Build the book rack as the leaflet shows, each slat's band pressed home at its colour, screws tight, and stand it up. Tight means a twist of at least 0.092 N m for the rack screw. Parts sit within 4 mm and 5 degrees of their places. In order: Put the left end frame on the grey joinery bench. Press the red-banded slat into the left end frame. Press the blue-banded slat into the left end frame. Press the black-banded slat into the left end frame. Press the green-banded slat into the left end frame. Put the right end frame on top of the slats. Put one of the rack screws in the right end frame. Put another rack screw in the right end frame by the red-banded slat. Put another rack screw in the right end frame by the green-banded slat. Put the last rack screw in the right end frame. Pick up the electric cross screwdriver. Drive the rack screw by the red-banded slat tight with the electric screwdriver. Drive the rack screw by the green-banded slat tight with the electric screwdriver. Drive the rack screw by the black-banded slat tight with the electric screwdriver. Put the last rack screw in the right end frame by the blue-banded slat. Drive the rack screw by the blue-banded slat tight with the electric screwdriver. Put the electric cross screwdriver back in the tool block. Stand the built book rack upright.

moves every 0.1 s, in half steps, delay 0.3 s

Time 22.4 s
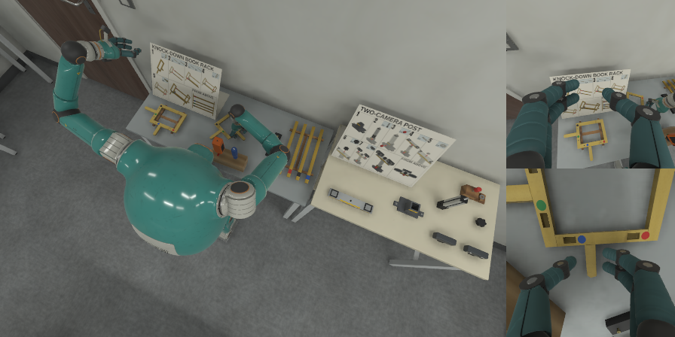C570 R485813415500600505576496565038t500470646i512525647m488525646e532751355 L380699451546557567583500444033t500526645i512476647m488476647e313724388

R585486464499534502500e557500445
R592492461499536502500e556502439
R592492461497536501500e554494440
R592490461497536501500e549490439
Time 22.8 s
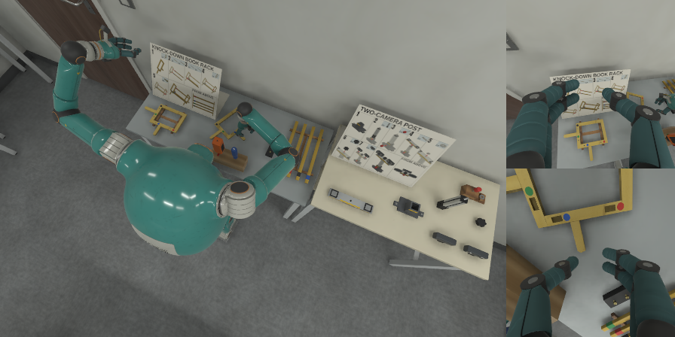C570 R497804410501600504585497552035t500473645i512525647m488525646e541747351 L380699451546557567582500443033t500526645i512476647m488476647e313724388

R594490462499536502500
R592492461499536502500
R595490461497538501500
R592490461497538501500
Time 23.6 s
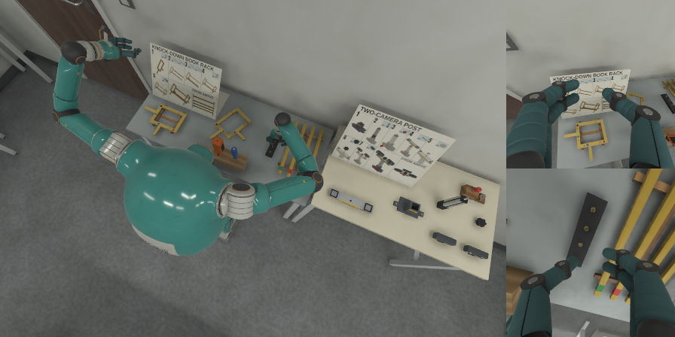C570 R538800393501600502600499498034t500474645i512525647m488525646e562742323 L380699451546557567582500443033t500526645i512476647m488476647e313724388

R561508474497526501500
R547522481499516502500
R528534488500508500500
R513540495
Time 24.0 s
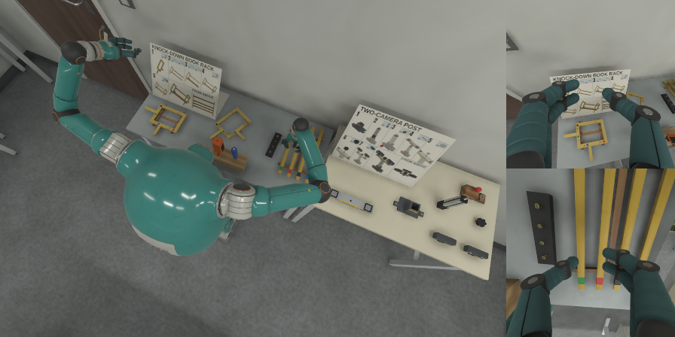C570 R557799385501600500596500472034t500474645i512525647m488525646e567737312 L380699451546557567582500443033t500526645i512476647m488476647e313724388

R503534499
hold
hold
hold
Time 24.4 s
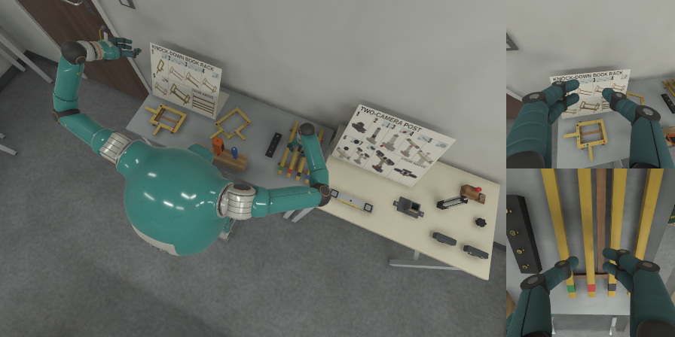C570 R562806383500600500594500467034t500474645i512525647m488525646e567739309 L380699451546557567583500444033t500526645i512476647m488476647e313724388

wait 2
R495514494t500502500i500498500m500499500
R491526489t500510497i500492498m500493498e494518491
R492530490t500503499i500497499m500498499
R496526495t500511497i500491498m500491498
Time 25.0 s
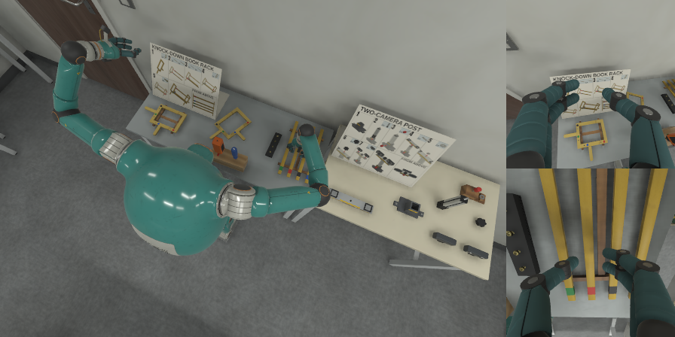C570 R562807383500600500594500467034t500474645i512525647m488525646e567739309 L380699451546557567583500444033t500526645i512476647m488476647e313724388

R497526498t500497502i500502501m500501502
R498522499
R500514500
Rm500502500
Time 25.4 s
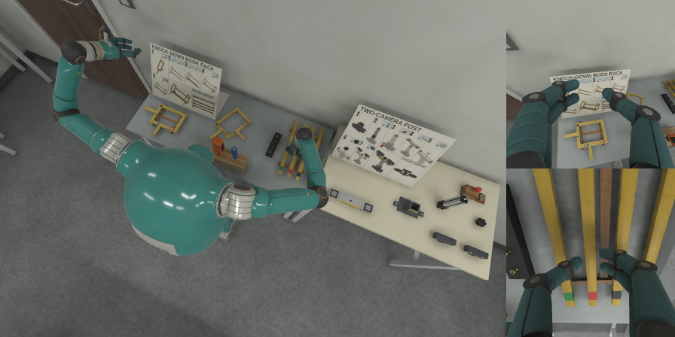C570 R561813381500600500594500467023t500480644i512520645m488521645e565743308 L380699451546557567583500444033t500526645i512476647m488476647e313724388

hold
hold
Rt500505500i500495500m500495500
Rm500495500
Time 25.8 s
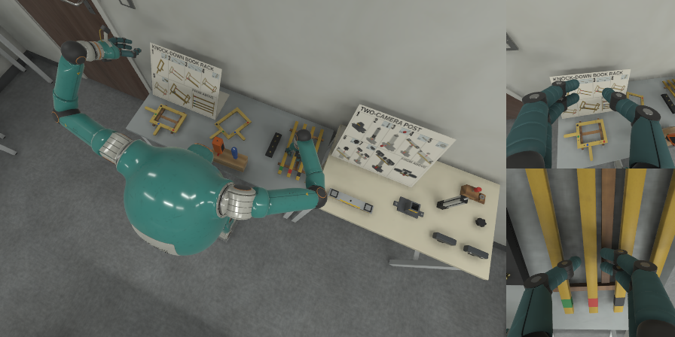C570 R561816381500600500594500467028t500477646i512522646m488522647e565744308 L380699451546557567583500444033t500526645i512476647m488476647e313724388

Rt500505500m500495500
Rt500505500i500495500m500495500
Rt500505500i500495500m500495500
Rt500505500i500495500m500495500
Rt500507497i500496498m500495498
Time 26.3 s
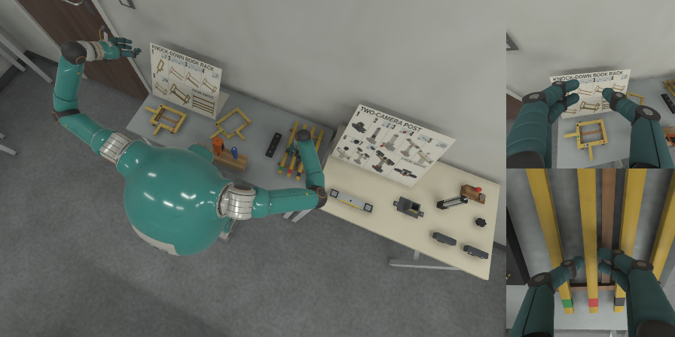C570 R561816381500600500594500467018t500482646i512518646m488518647e565744308 L380699451546557567583500444033t500526645i512476647m488476647e313724388

Rt500519491i500486494m500486494
Rt500530482i500477489m500477489
Rt500532480i500475487m500475487
Ri500474487m500474487
Ri500473487m500473487
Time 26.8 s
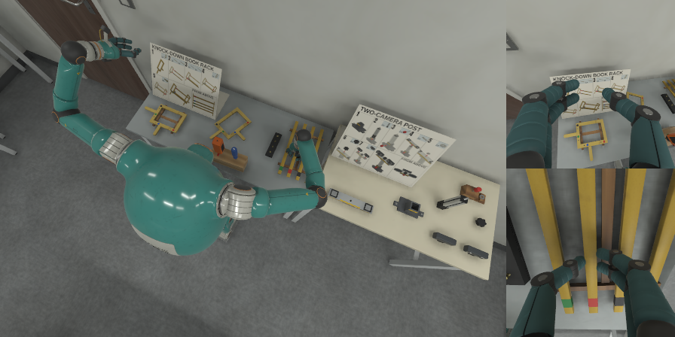C570 R561816381500600500594500467013t500485646i512515646m488515647e565744308 L380699451546558567583500444033t500526645i512476647m488476647e313724388

Rt500530482
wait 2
R500474500
R498450499
R489444498506498502500
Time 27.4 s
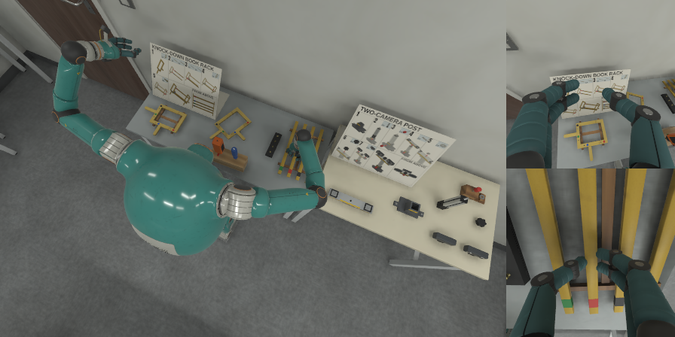C570 R561816381500600500594500467011t500487644i512515646m488515646e565744308 L380699451546557567583500444033t500526645i512476647m488476647e313724388

R474452492512494504500
R456462487519490504500
R439474482528486505500
R433480481532484507500
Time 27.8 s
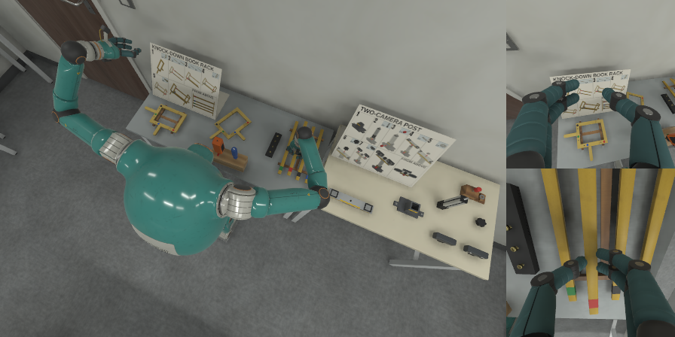C570 R559808381500600502595501467011t500487644i512515646m488515646e567740306 L380699451546557567583500444033t500526645i512476647m488476647e313724388

R432480482533484508500
R432480482533484508500
R432480482532484507500
R434482486533484505500
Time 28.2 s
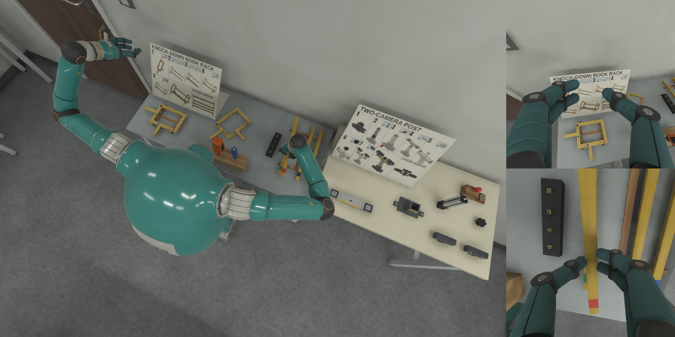C570 R547801378495598521597509478011t500487644i512515646m488515646e569737294 L380699451546557567582500443033t500526645i512476647m488476647e313724388

R435482492534482507500
R440480500532482507500
R444482508532484507500
R447482517534484507500
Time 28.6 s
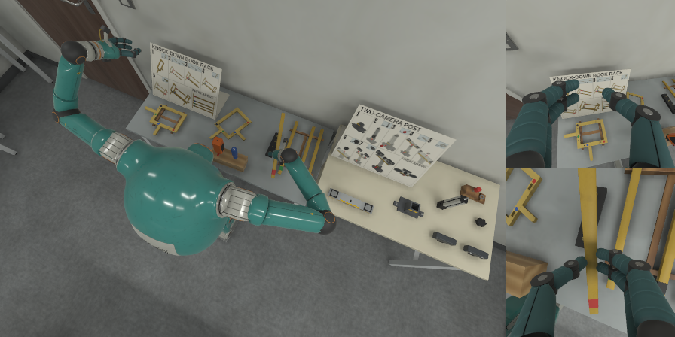C570 R532796375487589544598518494011t500487644i512515646m488515646e568735281 L380699451546557567582500443033t500526645i512476647m488476647e313724387

R451482525534484507500
R455482534532484507500
R457484541532484507500
R460482550534484507500
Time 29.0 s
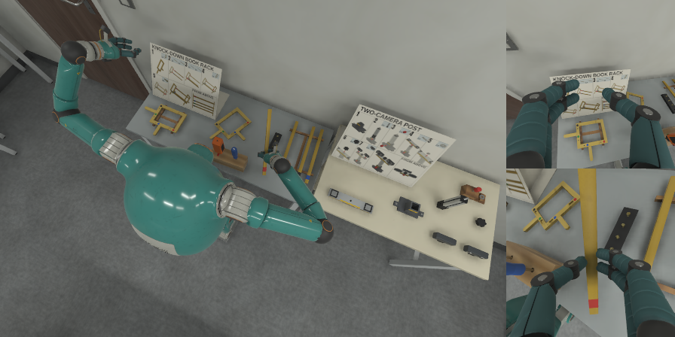C570 R519792377476575562597522512011t500487644i512515646m488515646e565738274 L380699451546557567582500443033t500526645i512476647m488476647e313724388

R466482557533484505500
R470484564533484505500
R473484571533484505500
R474484580532482507500
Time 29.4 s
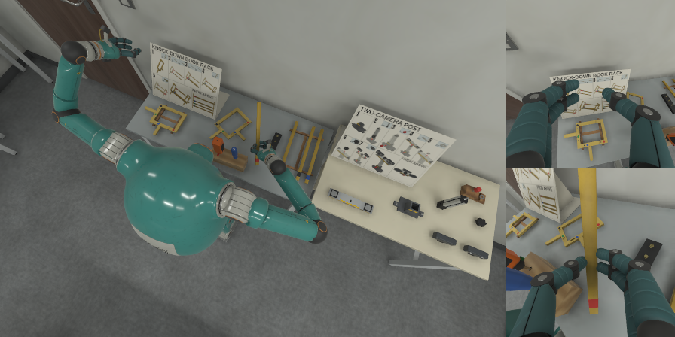C570 R509787386464556575593521529011t500487644i512515646m488515646e562747276 L380699451546558567583500444033t500526645i512476647m488476647e313724388

R477484583532482507500
R480484586533486505500
R484484584531486504500e512450620
R483484581532484507500e498462615
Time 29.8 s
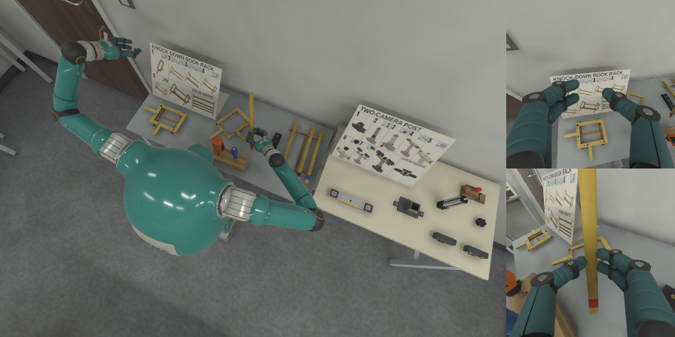C570 R502783402451535580587516546011t500487644i512515646m488515646e563750289 L380699451546558568583500444033t500526645i512476647m488476647e313724388

R482488572530484506500e483486600
R482498561524488504500e473504578
R487508547518492502500
R491522528509496501500
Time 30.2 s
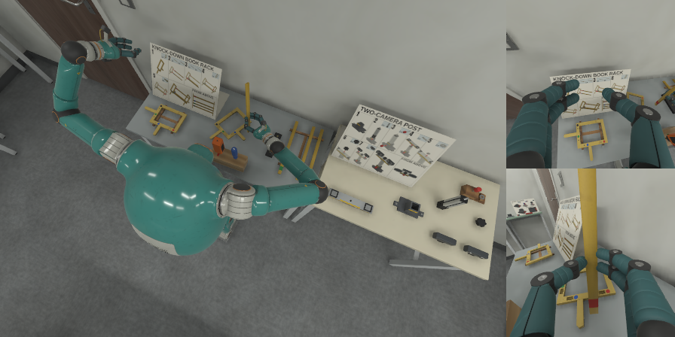C570 R497779421441512580580507559011t500487644i512515646m488515646e565740315 L380699451546558567583500444033t500526645i512476647m488476647e313724388

R496536509t500529483i500473486m500473486
R499524502
R500510500
hold
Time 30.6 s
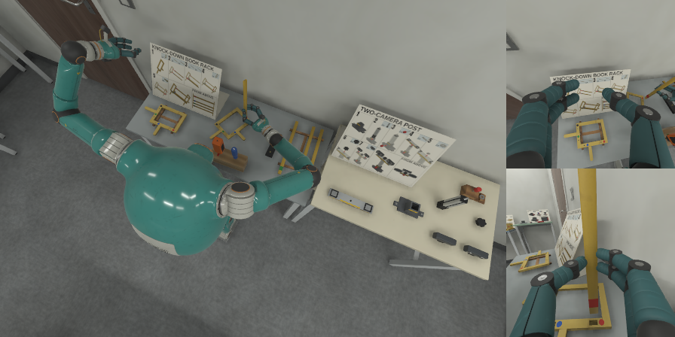C570 R494781431435500576576501565011t500487644i512515646m488515646e559742329 L380699451546558567583500444033t500526645i512476647m488476647e313724388

hold
hold
R499512494501506498500
R498522489501510498500
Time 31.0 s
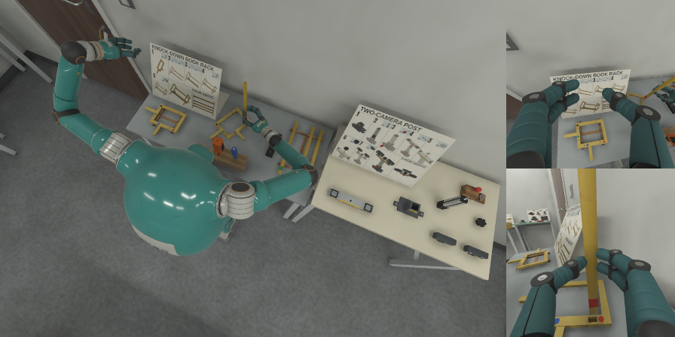C570 R494784432435500576576501565011t500487644i512515646m488515646e558744329 L380699451546557567583500444033t500526645i512476647m488476647e313724388

R498524492
R499516497503502499500
R498510499
R500504500500502500500
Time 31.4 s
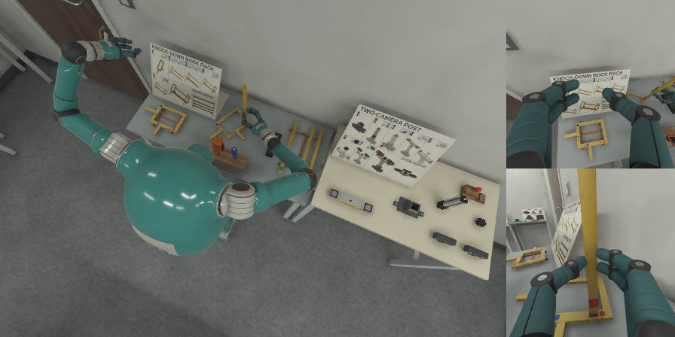C570 R494787430438500579579500562011t500487644i512515646m488515646e557748327 L380699451546558567583500443033t500526645i512476647m488476647e313724388

R500500500
hold
hold
R500508500
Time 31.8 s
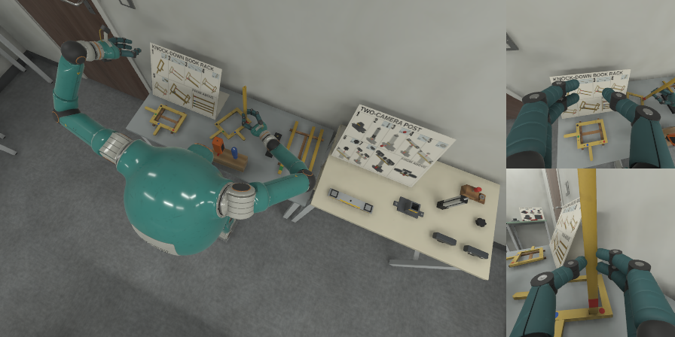C570 R494789430439500579579499561011t500487644i512515646m488515646e556750326 L380699451546557567583500444033t500526645i512476647m488476647e313724388

R500518500
R500522500
R501522498
R501524498
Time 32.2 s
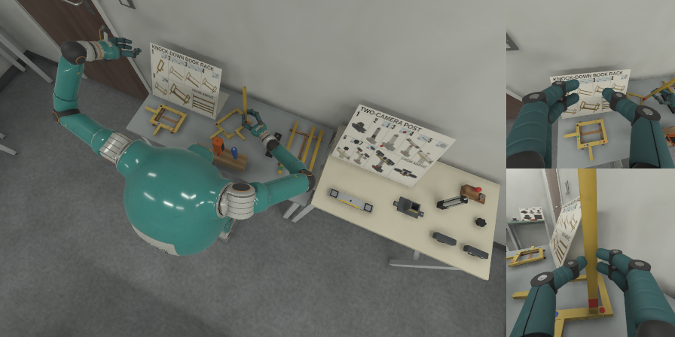C570 R494790430439500579579499561011t500487644i512515646m488515646e556750326 L380699451546557567583500444033t500526645i512476647m488476647e313724388

R502526497
Rt500531481i500474487m500474487
hold
R503526499
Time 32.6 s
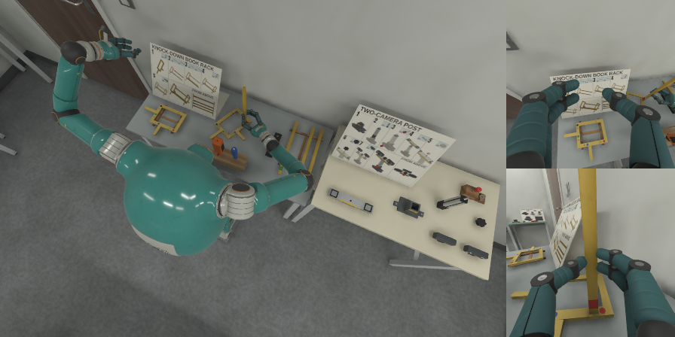C570 R494791430439498579579499561011t500487644i512515646m488515646e555752327 L380699451546557567583500444033t500526645i512476647m488476647e313724387

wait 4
R502510501497500498500t500517492i500486495m500486495
R503516499494500498500t500499500i500499500m500499500
R501518498t500499500i500501500m500501500
Rt500498500i500503500m500503500
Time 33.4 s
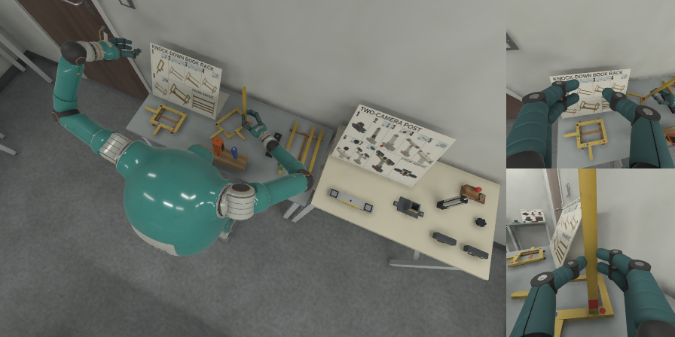C570 R494791430439497579579499561011t500487644i512515646m488515646e555752327 L380699451546558567583500444033t500526645i512476647m488476647e313724388

R500502500t500498500i500504500m500503500
Rt500493500i500507500m500507500
Rt500492500
hold
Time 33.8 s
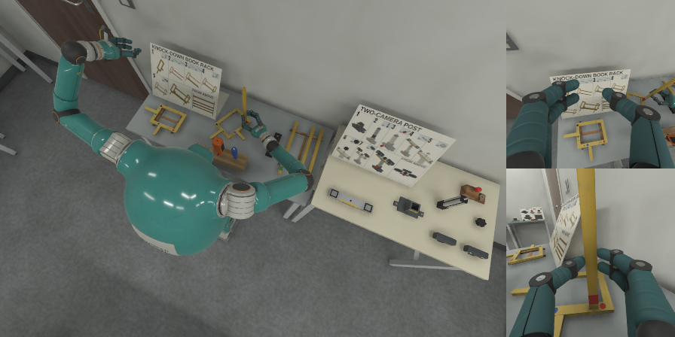C570 R494793430439500579579500561016t500484645i512517647m488517647e555752327 L380699451546557567583500444033t500526645i512476647m488476647e313724388

hold
R505500493t500498501i500501500m500502500
R508500488i500501500m500501500
R509502487t500499500
